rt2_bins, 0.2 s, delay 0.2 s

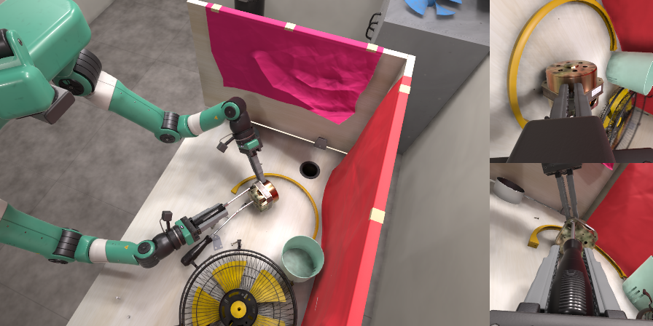R 433 104 822, 53 84 -9, 77 -43 46, 32. L 509 252 831, 55 -42 -72, 63 -36 69, 7. Base. Camera 641 -186 1714, -20 46 -86, 92 39 0

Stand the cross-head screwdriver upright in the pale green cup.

0 128 129 128 152 169 131 183 128 128 128 128 128 128 255 128 128 128
